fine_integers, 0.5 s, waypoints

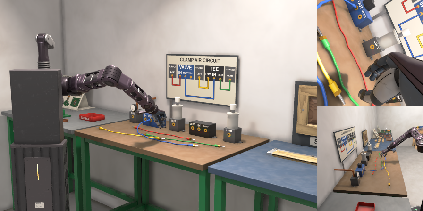R 94 -641 85, 4 -35 -94, 93 -34 16, 26, tips 13 20 104, 20 59 105, 5 59 105, -8 33 56, -17 33 50. Base. Camera -2025 -563 549, 99 -3 -16, -3 -100 0
9442,-64070,8523,23271,15851,-2355,2637,1265,2003,10415,1957,5882,10538,533,5917,10501,-828,3345,5593,-1737,3282,4983,0,0,0

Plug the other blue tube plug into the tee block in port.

9520,-64025,8501,23279,15856,-2350,2642,1278,1980,10417,1960,5900,10542,531,5936,10507,-833,3351,5611,-1724,3282,4900,-11725,-8921,-21
